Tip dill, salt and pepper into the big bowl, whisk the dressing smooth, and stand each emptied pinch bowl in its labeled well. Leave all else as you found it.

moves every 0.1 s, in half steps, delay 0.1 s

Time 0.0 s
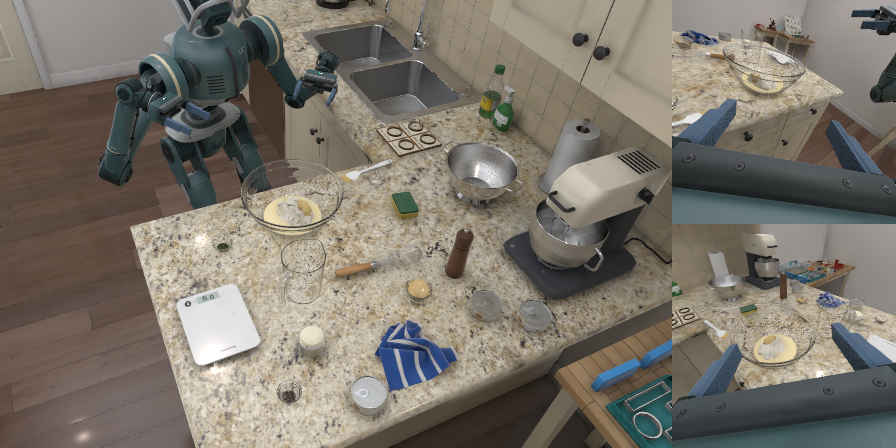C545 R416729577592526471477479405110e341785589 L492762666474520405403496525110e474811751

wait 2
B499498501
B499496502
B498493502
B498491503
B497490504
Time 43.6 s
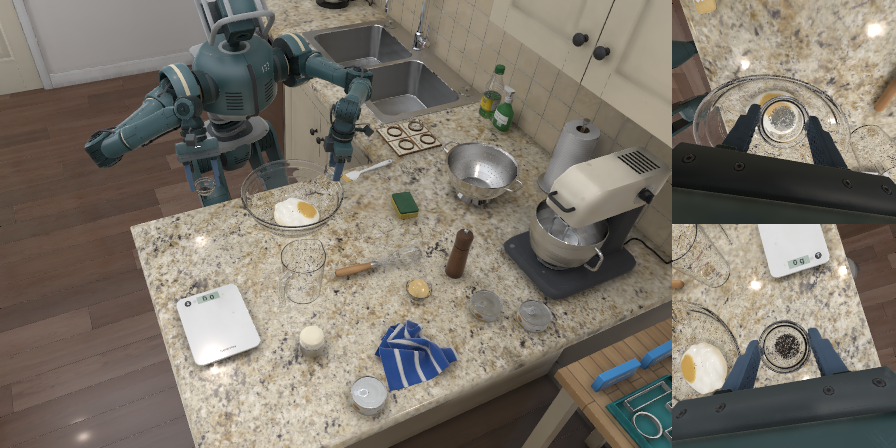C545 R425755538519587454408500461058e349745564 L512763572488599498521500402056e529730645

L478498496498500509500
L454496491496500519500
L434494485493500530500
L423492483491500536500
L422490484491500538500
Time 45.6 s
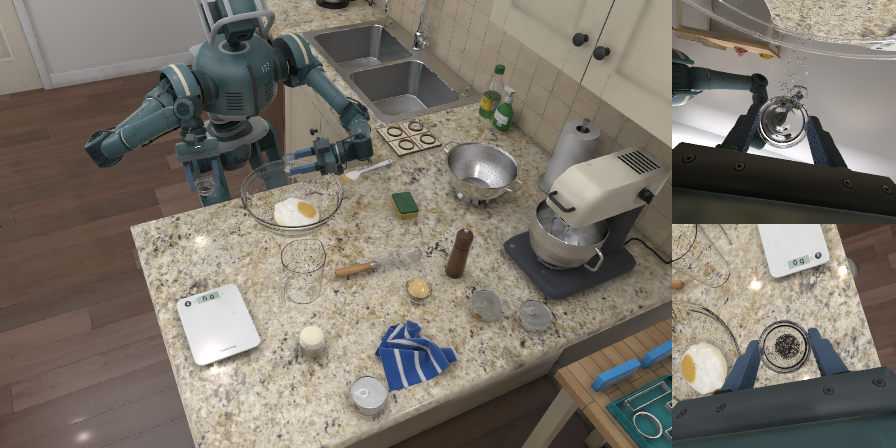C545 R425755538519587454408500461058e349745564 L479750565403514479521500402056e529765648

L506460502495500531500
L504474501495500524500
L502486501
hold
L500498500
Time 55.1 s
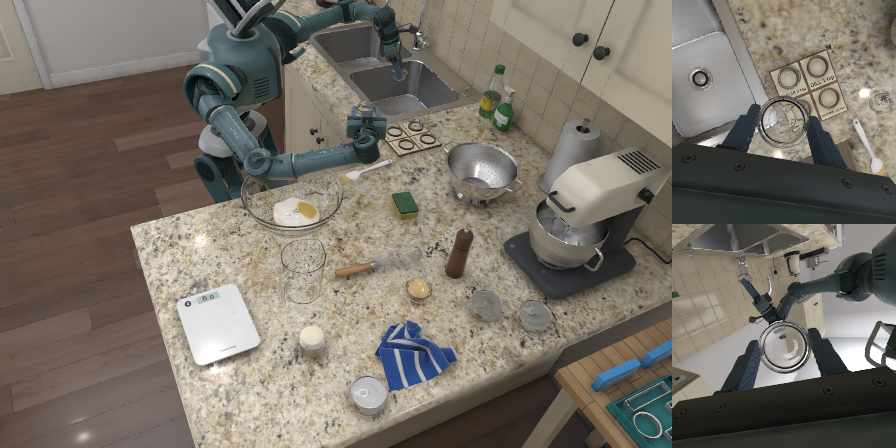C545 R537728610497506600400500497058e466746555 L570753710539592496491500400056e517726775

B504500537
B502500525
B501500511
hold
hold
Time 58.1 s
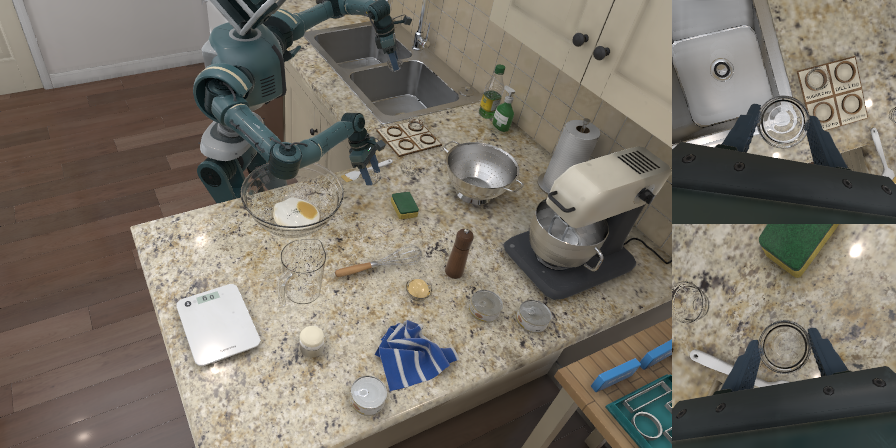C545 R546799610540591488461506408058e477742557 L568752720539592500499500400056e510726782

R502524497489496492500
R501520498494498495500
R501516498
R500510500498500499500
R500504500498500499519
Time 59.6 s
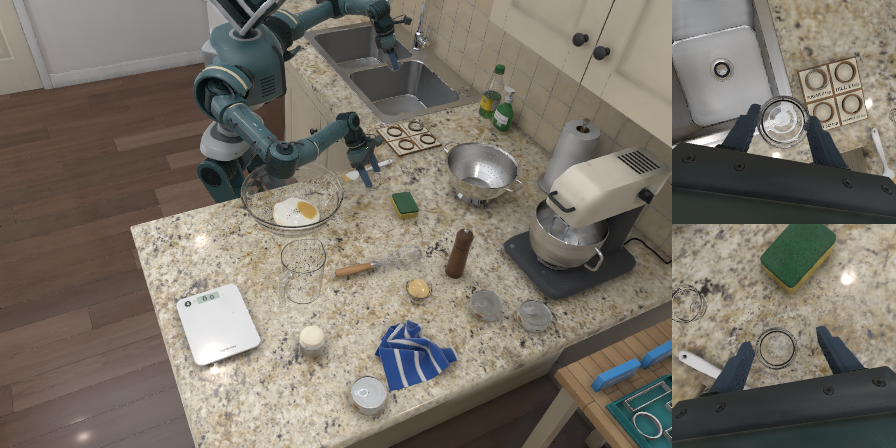C545 R545794603544588484469498405077e475741555 L568753721539592499499500400056e510726782

R475466379501474516500e417462444
R476474378502476514500
R475480376502478514500
R473484375500478513500
R473486375502478511500
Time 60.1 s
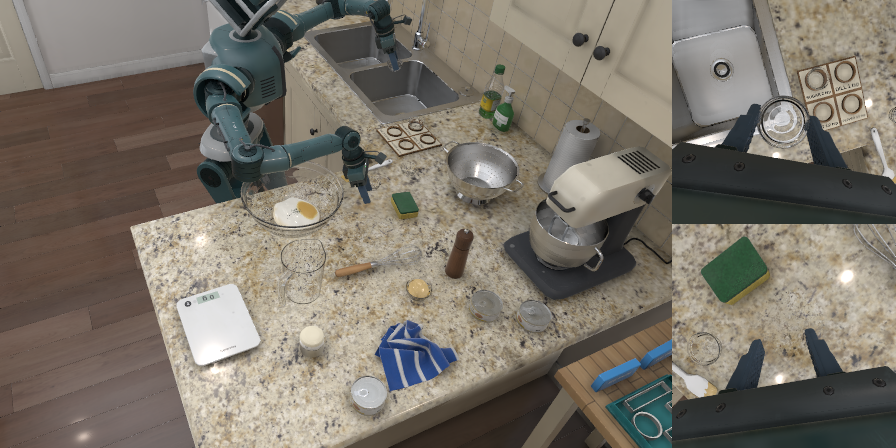C545 R539786571535594495492498400051e454733541 L568752720539592499499500400056e510727781

R474490374502480511500
R474496374499480512500
R474502374499480512500e484490495
R475508376499478512500
R475516376499478512500
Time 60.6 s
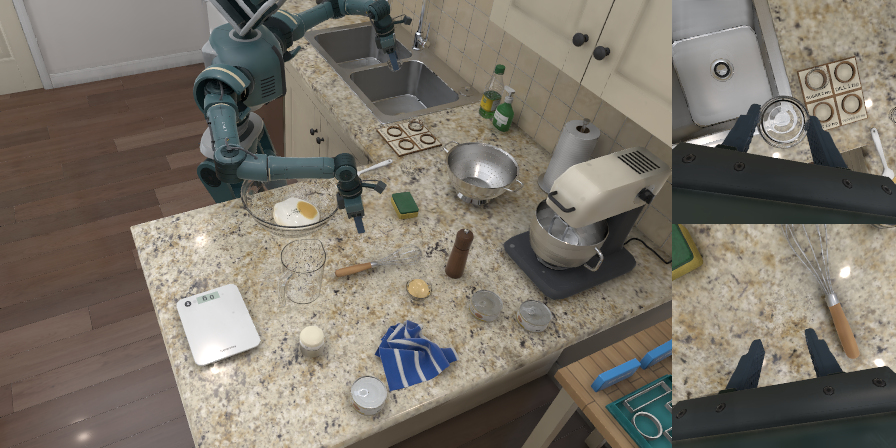C545 R532785533524597502513499401051e443731538 L568752720539592499499500400056e510726782

R476524385499480512500
R481524408500484510500
R486520435500488507500
R494512468
R498504489
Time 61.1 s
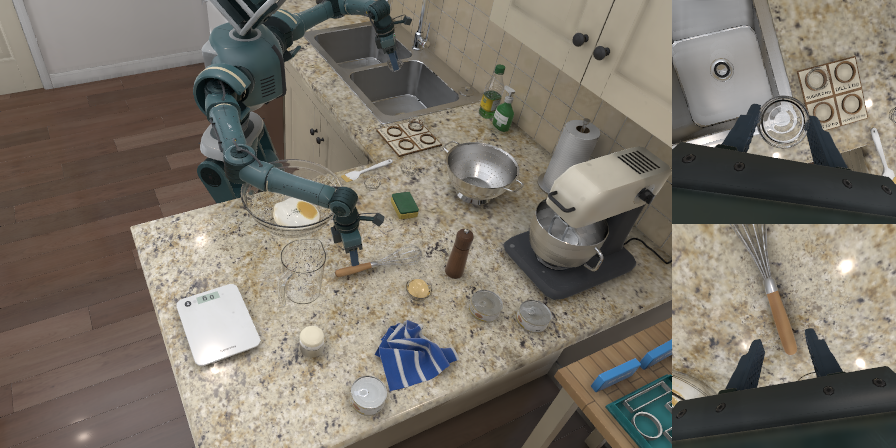C545 R528790512517598505525501403051e449733540 L568752720539592500499500400056e510726782

hold
hold
R504526505500496500494
R507552510500492500500
R509568512500490500500
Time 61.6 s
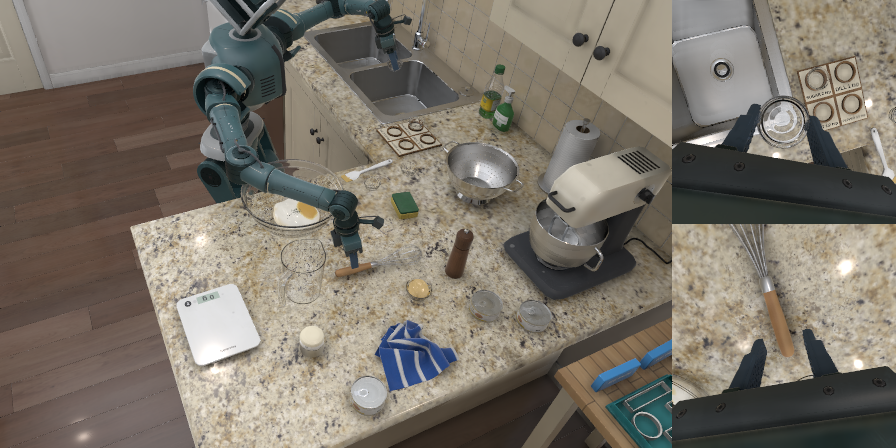C545 R528794512517598505528500404045e450733540 L568752720539592499499500400056e510726782

R508566509498492499500
R505554506
R503538502500498500500
R502522501
R502514501500500500460
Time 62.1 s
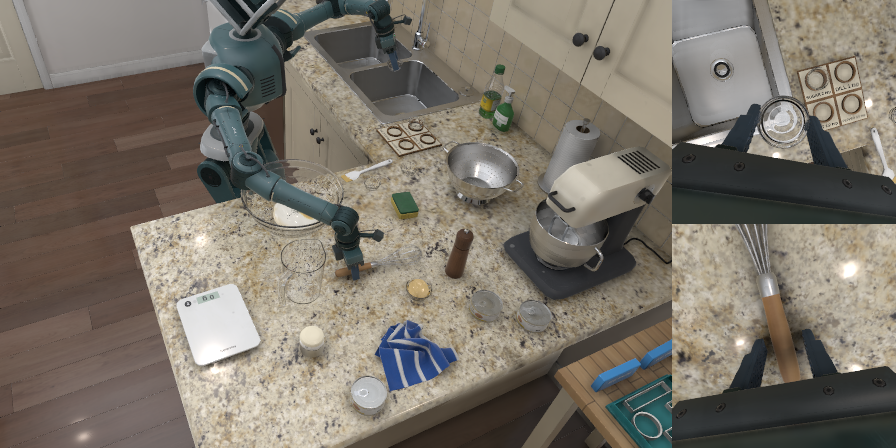C545 R529808514516598506532500405045e453740542 L568752720539592499499500400056e510726782

R500508500500502500460
R500506500500500500460
R502506497500500500465
hold
hold
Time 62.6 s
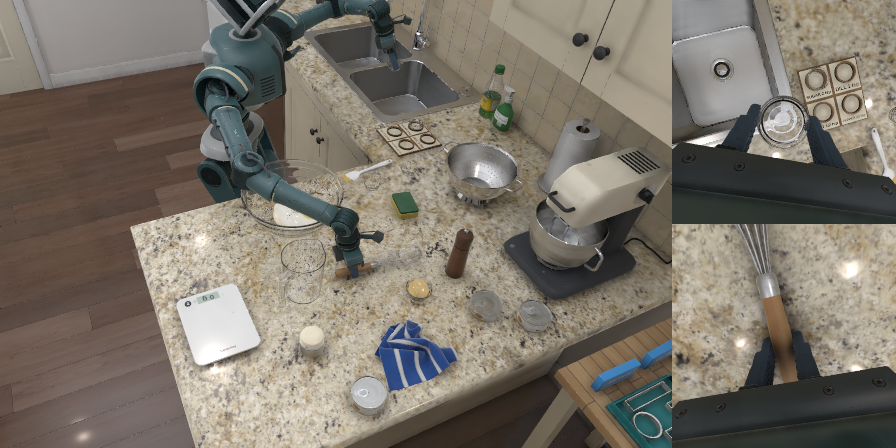C545 R530809514516598506532501405022e453740542 L568752720539592499499500400056e510726782

hold
hold
hold
R500480500
R499454502497498500500
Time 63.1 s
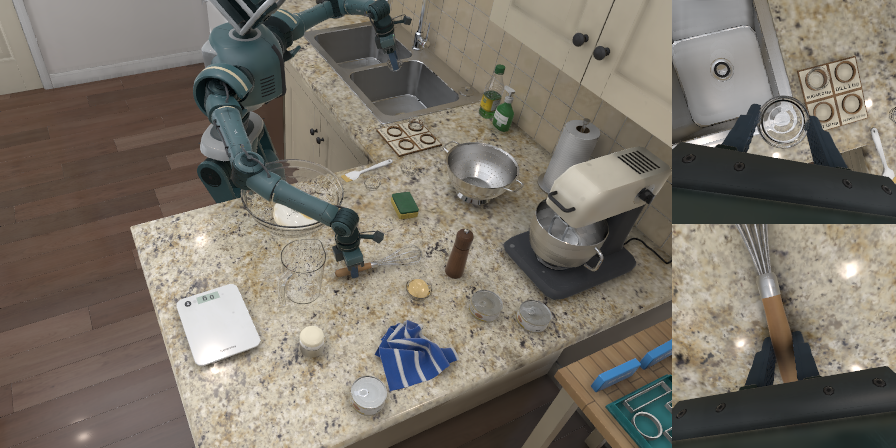C545 R530808514516598506532500405022e453740542 L568752720539592500499500400056e510727782

R494430511492488501500
R490422523486476505500
R489420522478464509500
R492420517474456511500
R490416520474454511500
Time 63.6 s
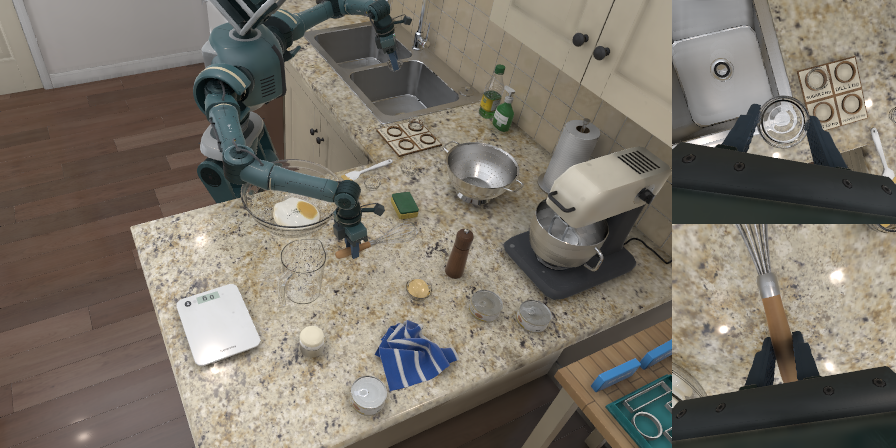C545 R528788518511599494555489417022e448731539 L568752720539592500499500400056e510726782

R488412526473454510500
R482408531473454510500
R479406534473452510500e478464496
R475408534474452511500e480464497
R472410534474454511500e481468498
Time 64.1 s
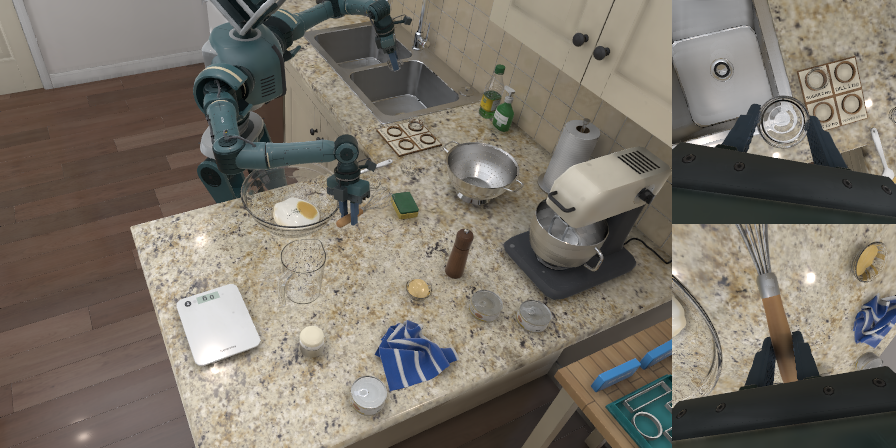C545 R524765525510596475584478450022e444724538 L568752720539592500499500400056e510726782

R469414532473454510500e477476498
R466420529473454510500e474476498
R462428527473454510500
R460438523473454510500
R463450520473454510500
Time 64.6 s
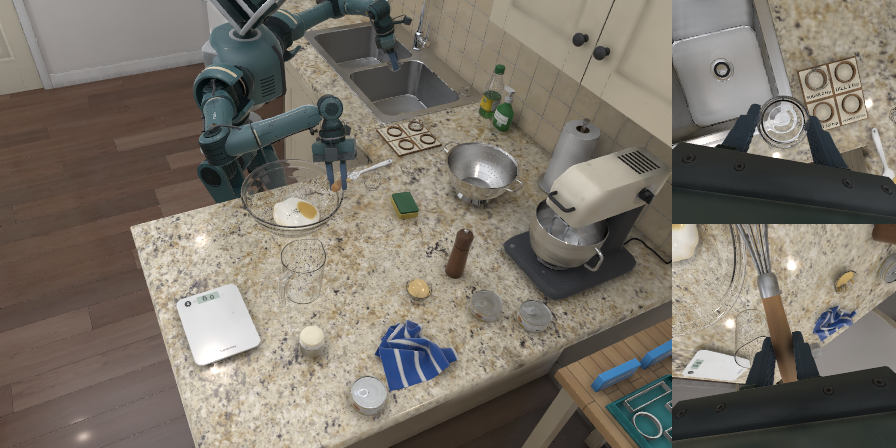C545 R515744533517589457598479496022e436717537 L568752720539592500499500400056e510726782

R464464518473454510500
R467482518473454512500
R470500517474454511500
R477522518476458509500
R479544514477464508500
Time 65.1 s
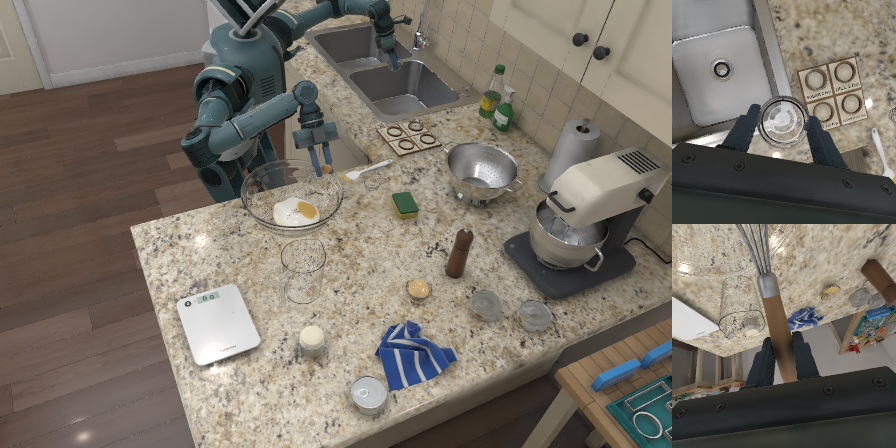C545 R505739539532577445589494545022e423720536 L568752720539592499499500400056e510726782

R476572505486476505500
R475590494496490502500
R482582494499496502500
R492562497
R499532502
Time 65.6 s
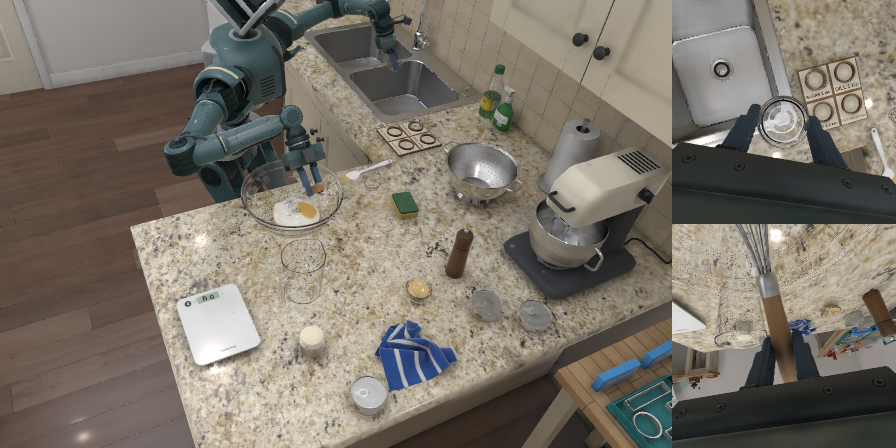C545 R500759539537574444583500555022e412727537 L568752720539592500499500400056e510726782

R500510500
R500500500
R500500500
R502504501
R508524503501500496500
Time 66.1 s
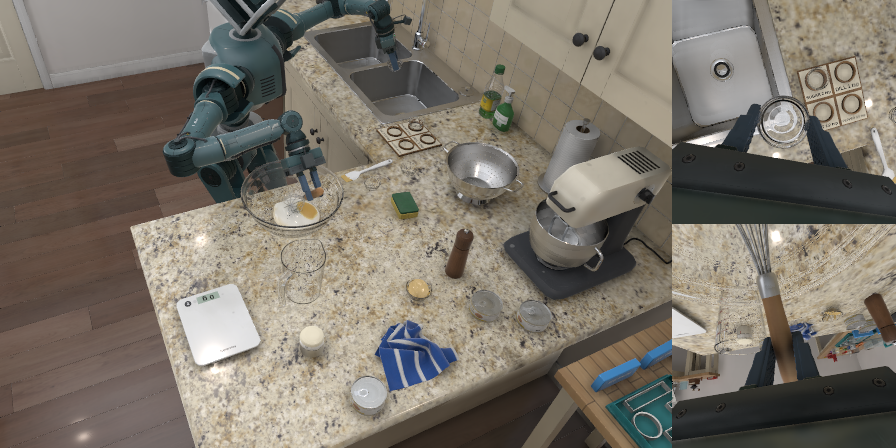C545 R500760539537575445583500555022e412727537 L568752720539592500499500400056e510726782

R511546508502500494500
R502554521510500500500
R487550528514498508500
R468532509505500514500
R459510485492500517500
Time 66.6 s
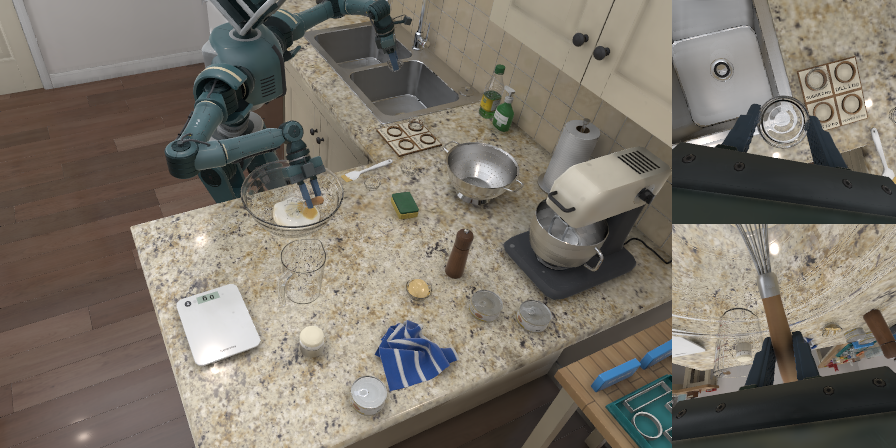C545 R499772543536579450583498556022e412728536 L568752720539592500499500400056e510726782

R477488460482500511500
R505474449476500499500
R533472462481500486500
R550476487492498477500
R548492519508498476500
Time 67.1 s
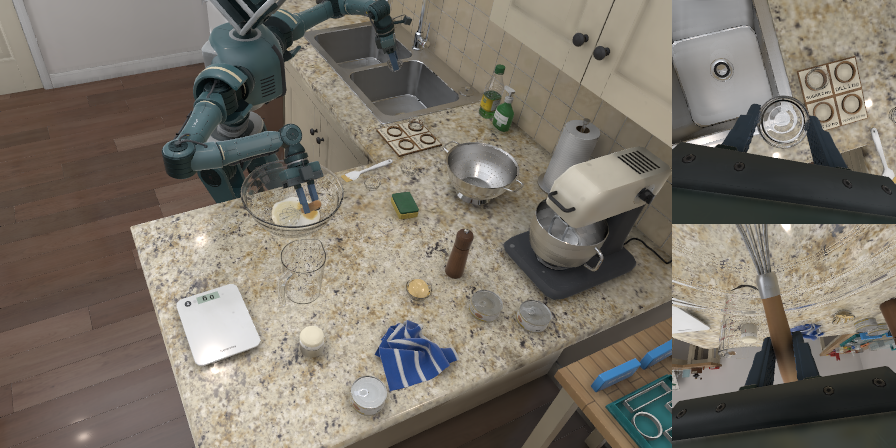C545 R500768534536570438583505555022e410729537 L568752720539592500499500400056e510726782

R535508541520498483500
R503522550524498498500
R474528545522498511500
R452524521510500523500
R444512491497500528500
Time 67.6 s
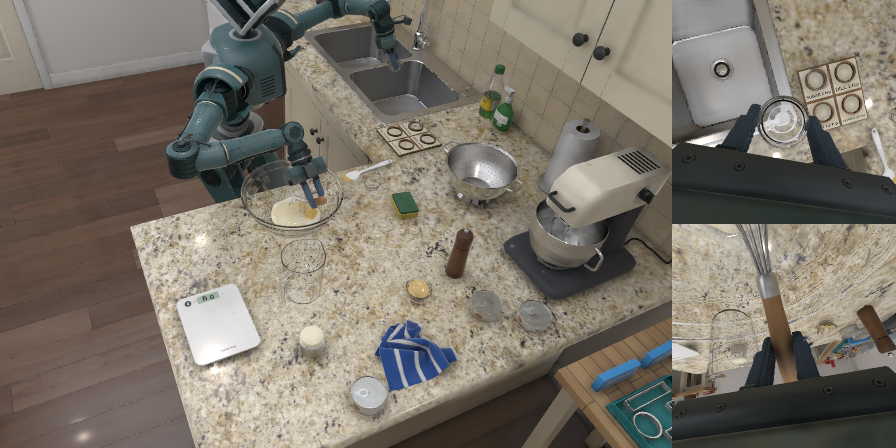C545 R502771544539578451583493556022e413728536 L568752720539592499499500400056e510726782

R451496459482502524500
R471480436469502515500
R517458428463500493500
R563444439470498470500
R589462494495496456500e529490494 Le498500499
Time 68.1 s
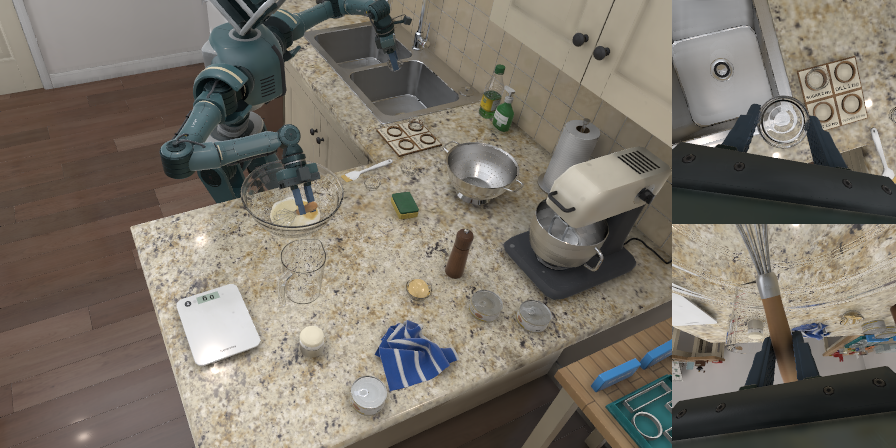C545 R497766530533568434583512554022e409729537 L568752720539592499499500400056e510726782

R589494554524494458500e538490496
R547528597546494479500e528492499
R489554612552494507500
R426556579535496533500
R387544528512498551500
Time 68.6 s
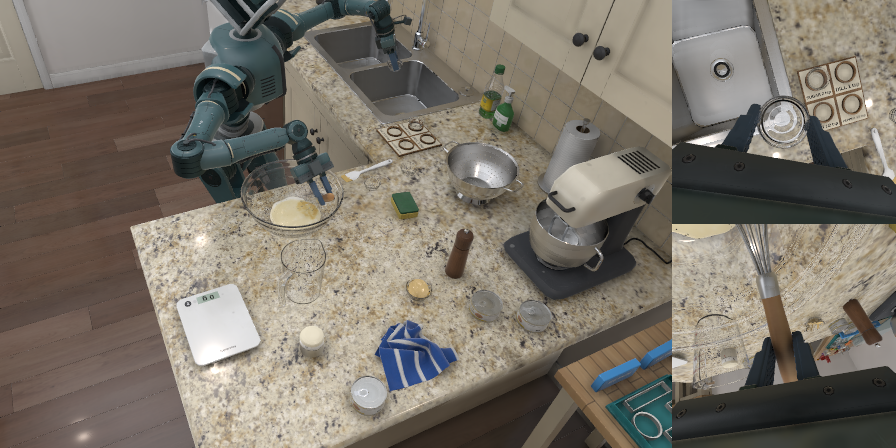C545 R507771548545577455582484555022e416727536 L568753720539592500499500400056e510727781

R395512460484500548500
R433478405459500532500
R498452392452500501500
R558440409455498474500
R599450461479496454500
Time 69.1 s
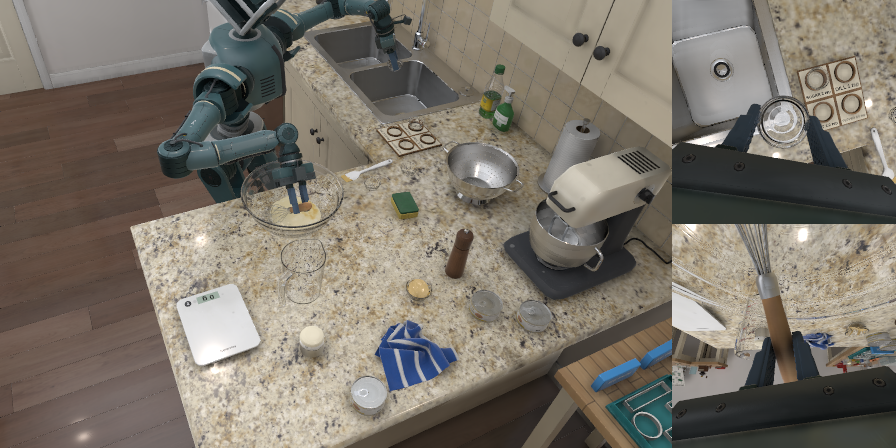C545 R495766530531568434583515553022e409729537 L568752720539592499499500400056e510727781

R609474521508494449500
R577510577535492463500
R527540608550492487500
R460556600546496519500
R408554564529496544500
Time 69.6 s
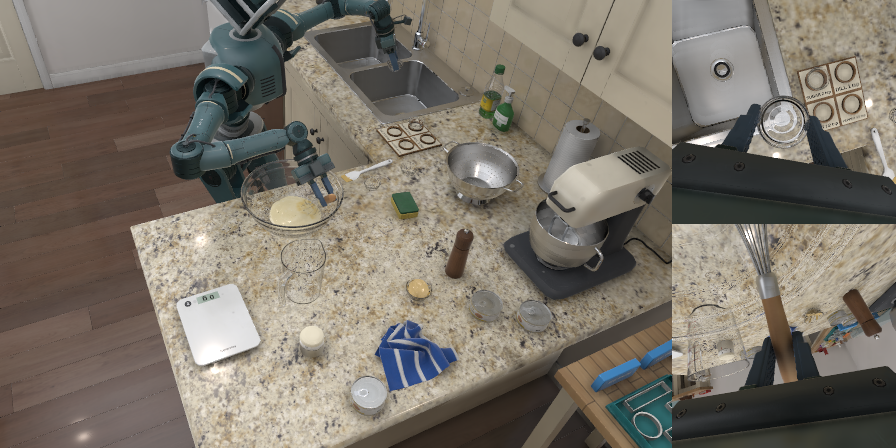C545 R509769545548573452581482555022e416728536 L568752720539592500499500400056e510727781

R388530496499498552500
R402500434472500544500
R460466396454500518500
R524442391449500492500
R580442430463498465500
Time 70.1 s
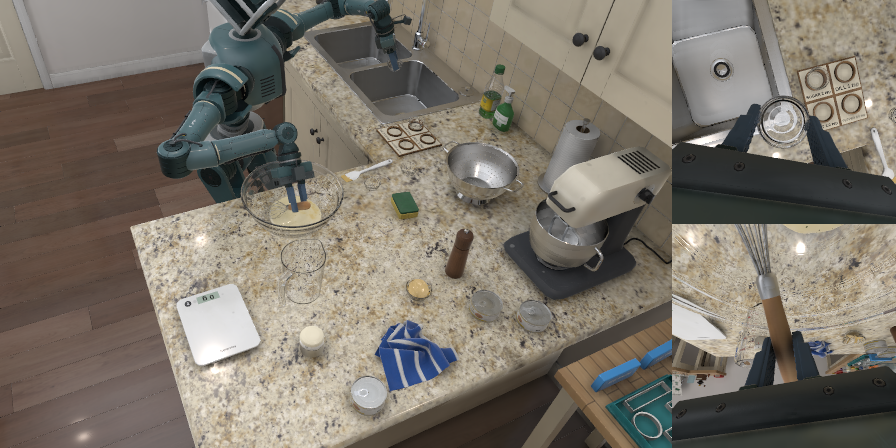C545 R492768532527572436583516554022e408729537 L568752720539592499499500400056e510727781

R609456484488494449500
R598490546519494454500
R562522588541494471500
R495548594543494502500
R436556572533496529500
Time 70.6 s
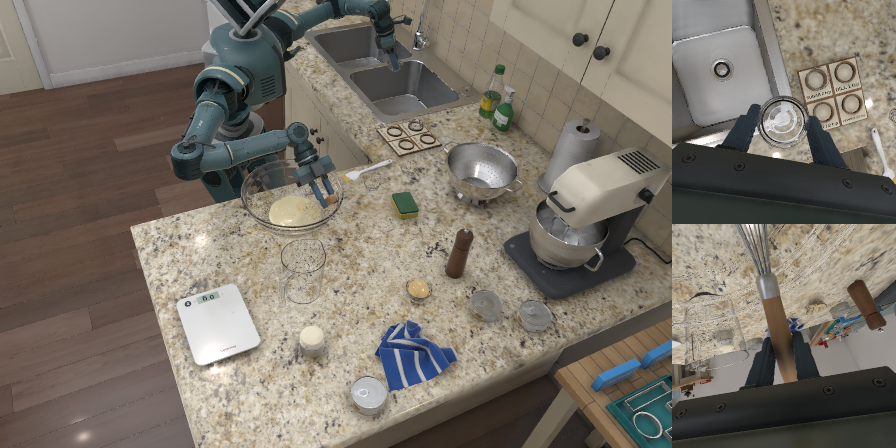C545 R511767541549569447582484555022e416729536 L568753720539592500499500400056e510727781

R414538518510500540500
R424514471491500536500e471492506 Le498500499
R454502468488500523500
R484498485
R497500498
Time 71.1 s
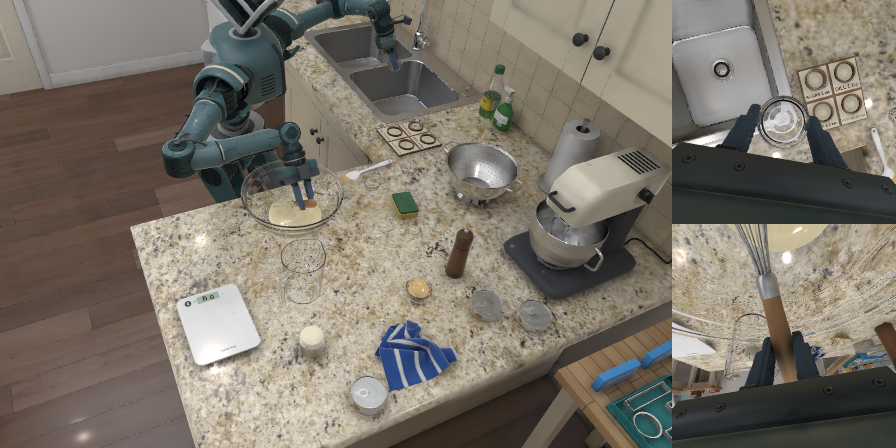C545 R494773543529581450583504555022e410728537 L568752720539592499499500400056e510727781

hold
hold
hold
hold
hold
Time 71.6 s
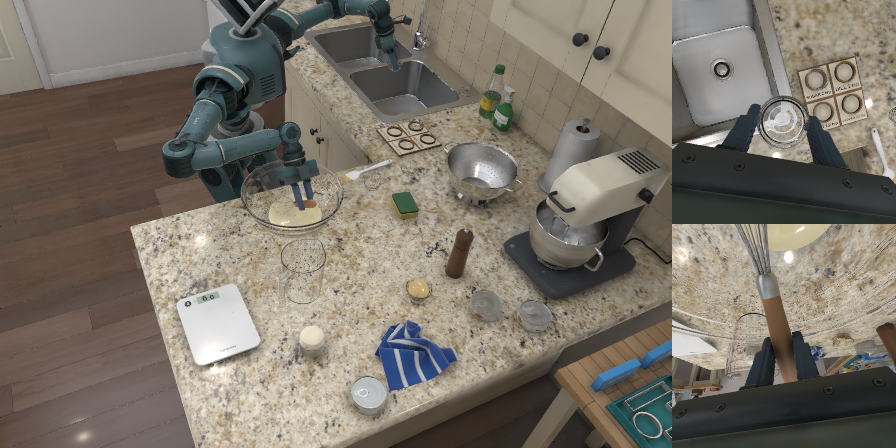C545 R494773543529581449583505555022e410728537 L568752720539592500499500400056e510727781

hold
R490484463482500504500
R491466428465500504500
R529450424464498485500
R574446448472496464500
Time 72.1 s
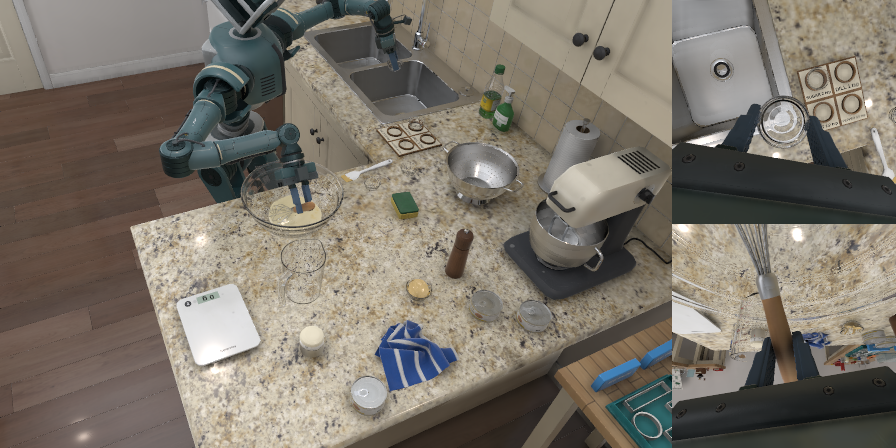C545 R496767531532570436583512554022e409728537 L568752720539592499499500400056e510727781

R594468508501496456500
R585502566530494460500
R534536602546494485500
R474558608550494513500
R416556570533496539500
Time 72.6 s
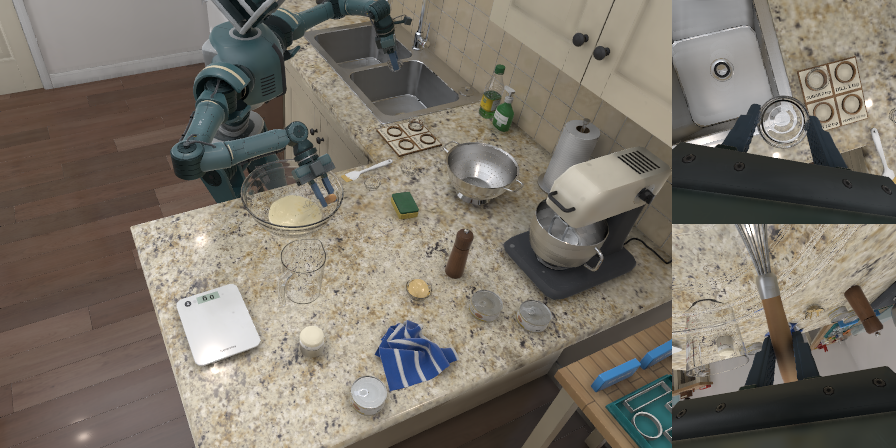C545 R510768544548572450582484555022e416729536 L568753720539592500499500400056e510727781

R385538514508498553500
R401504446478500546500
R444472398455500527500
R510448393451500496500
R569440417458498469500
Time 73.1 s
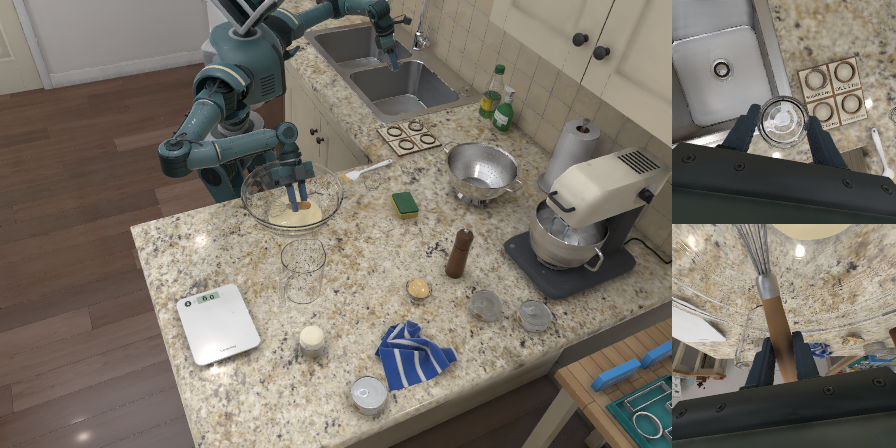C545 R490770536525577441582516555022e408728537 L568752720539592499499500400056e510727781

R604456475485496454500
R603482532511494451500
R554520575534494475500e528496496 Le498500499
R494550588543494502500
R451546559529498521500
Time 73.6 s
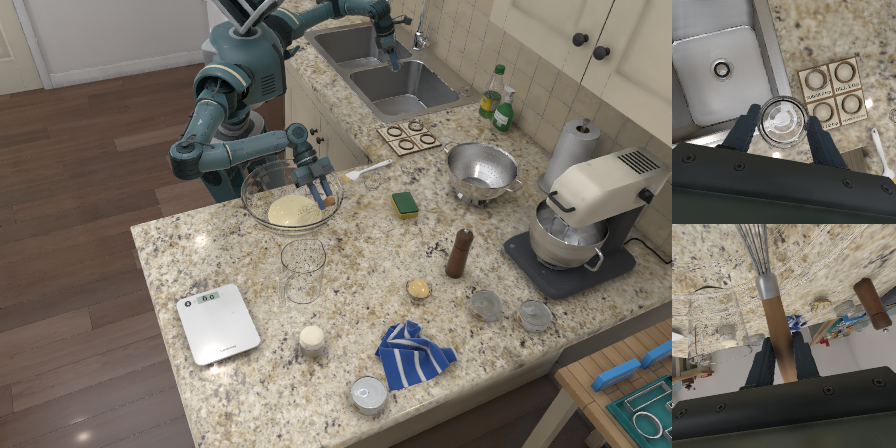C545 R508768542546572448582487556022e415728536 L568752720539592499499500400056e510727781

R434528515509500532500
R442508481493500530500
R461496466483500520500
R488484459479502504500
R514476461480500493500
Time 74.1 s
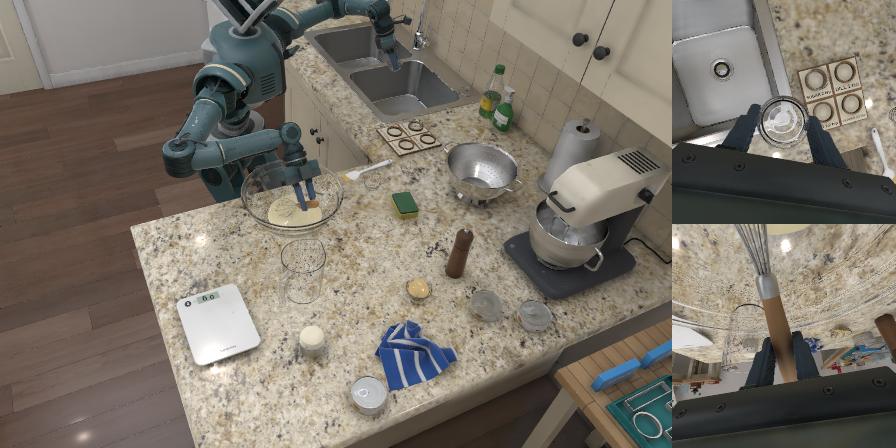C545 R496770538532576443583506555022e410728537 L568752720539592499499500400056e510727781

R535476476489500484500
R546484499498498479500
R550498527512498477500
R541512553524498481500
R501530576534496501500
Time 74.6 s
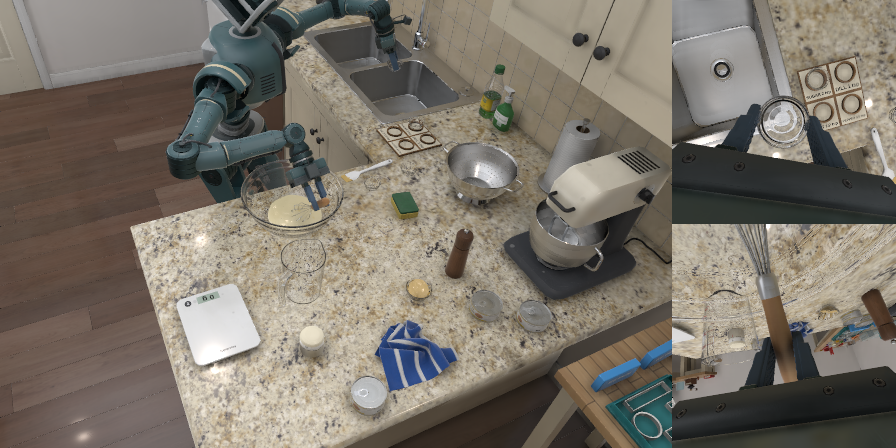C545 R507768541545572447583490555022e415729536 L568752720539592500499500400056e510727781

R454542578536496522500
R412530527511498538500
R397510461484500545500
R438478406459500529500
R496450385448500503500
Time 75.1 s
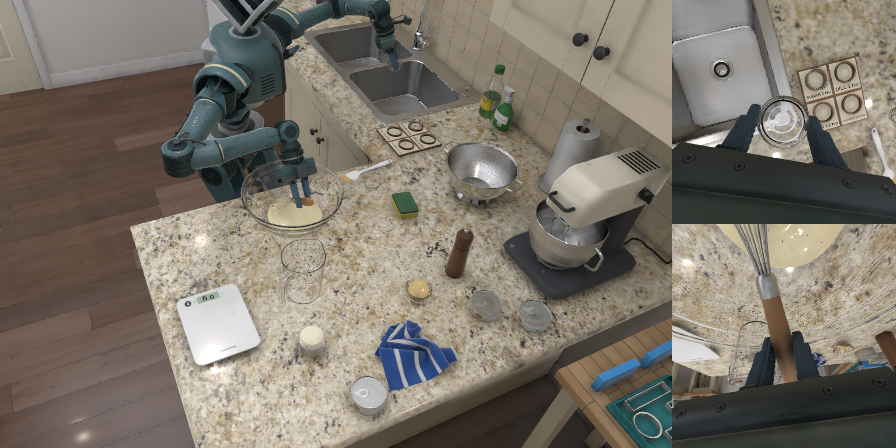C545 R490774544525583450583508556022e410728537 L568752720539592499499500400056e510727781

R558440411458498473500
R598448458477496453500
R603476522507494450500
R581508575533494462500
R522538604547494490500
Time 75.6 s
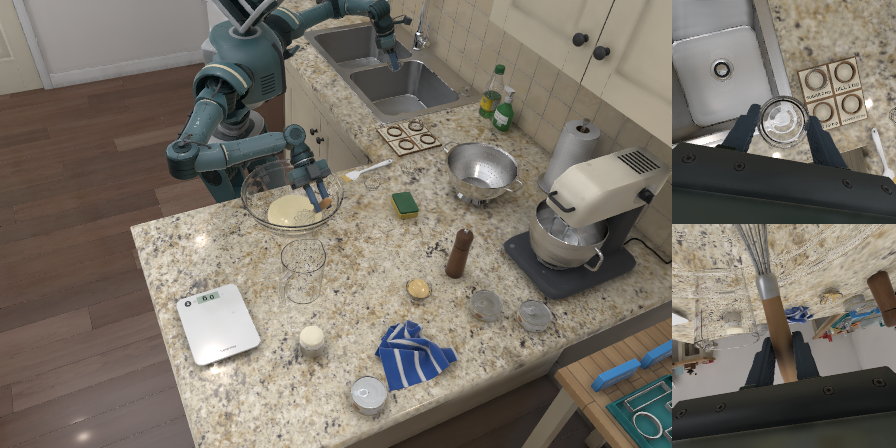C545 R510765537549565442582489556022e415729536 L568752720539592500499500400056e510727781

R462558601548494519500
R408552556526498542500
R382532497501498553500
R407498434472500544500
R456466392453500523500
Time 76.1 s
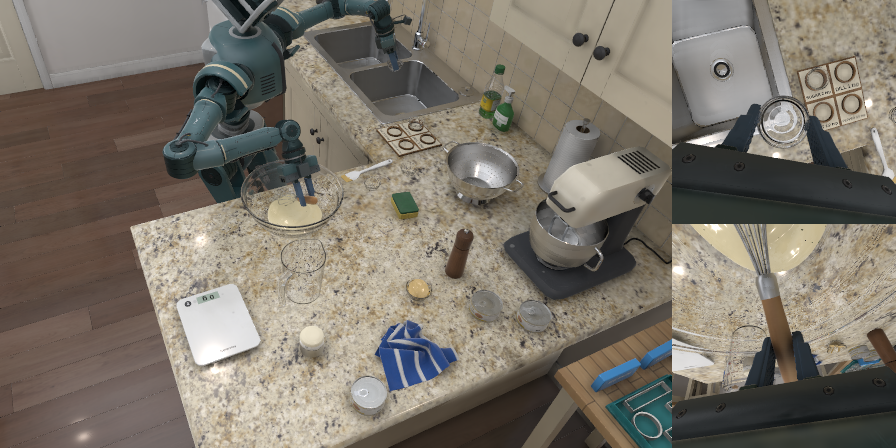C545 R491774544526583451583507556022e409728537 L568752720539592499499500400056e510727781

R524452404456500489500
R575456443471498466500
R586476499496496462500
R567496537515496469500
R535502533514498481500
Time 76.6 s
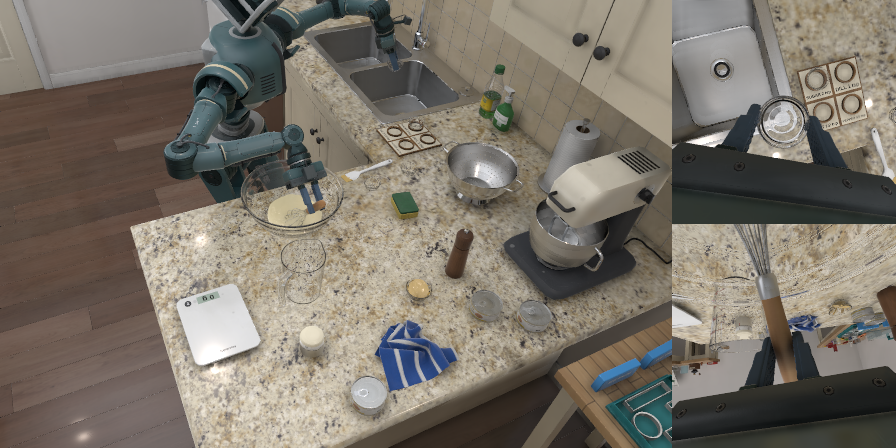C545 R505766535542568440583498555022e413729536 L568753720539592500499500400056e510727781

R510502513
R500500500501498498500
hold
R500500500
hold
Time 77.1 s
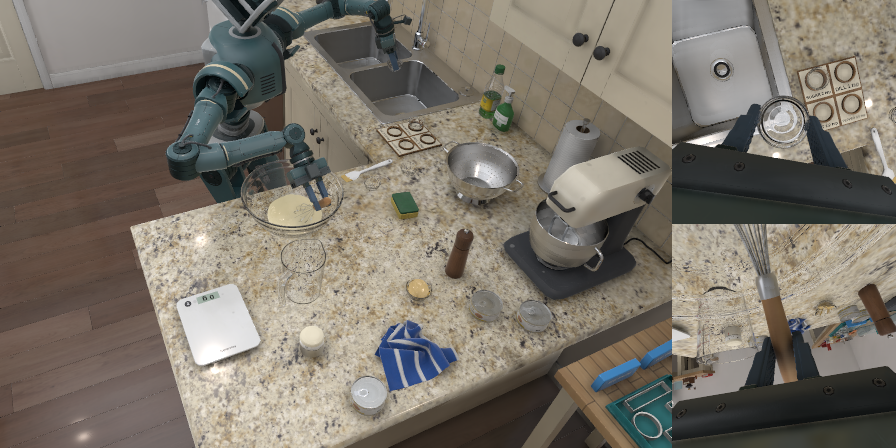C545 R506767537545568442583493556022e413729536 L568752720539592499499500400056e510727781

hold
hold
hold
R507516540518498499500
R505532576533498502500
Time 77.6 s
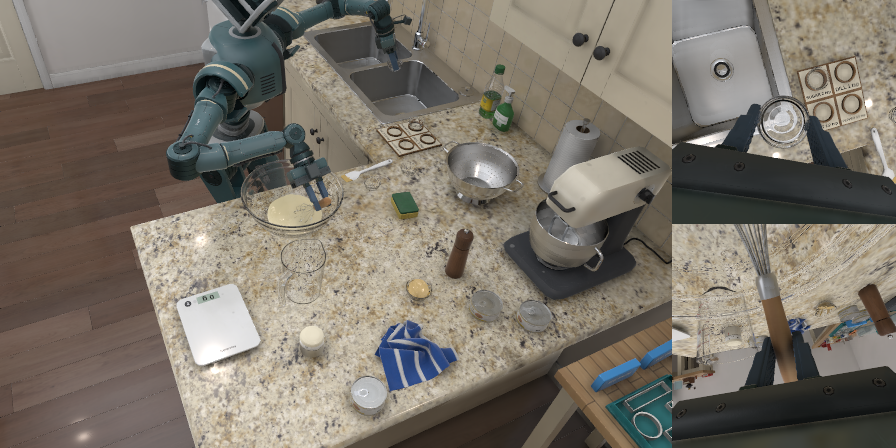C545 R507768540545571446582490556022e414730536 L568752720539592500499500400056e510727781

R464540575532498521500
R417536545520498540500
R404512478491500543500
R425482417463500533500
R486456392452500507500
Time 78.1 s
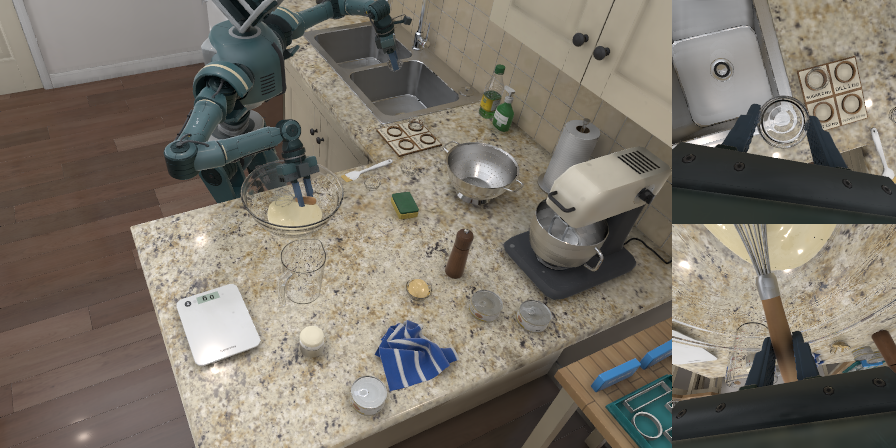C545 R492774545526583451583507556022e412729537 L568752720539592499499500400056e510727781

R548440401453498480500
R594446450474496458500
R611468508501494448500
R585504566530494460500
R540534604547492480500
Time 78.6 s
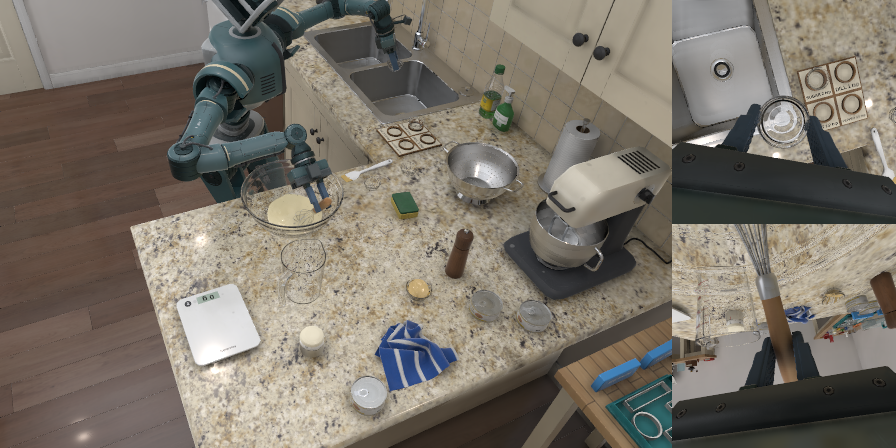C545 R510764536547565440583491556022e416731536 L568752720539592500499500400056e510727781

R472554604548494513500
R417556575534496538500
R391534509506498549500
R398508446478500546500
R458478412462500521500
